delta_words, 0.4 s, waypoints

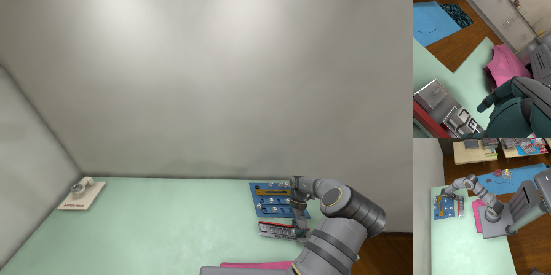R 401 725 296, -2 100 -2, -13 -2 -99, 22, tips 13 16 104, 13 63 106, 5 37 62. Base. Camera 1576, 0 58 81, 100 0 0

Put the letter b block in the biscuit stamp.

R left 1 up 19 away 9 tipaway 6 ccw 14 tipright 7 close 1t500500500m500500500 B500500500
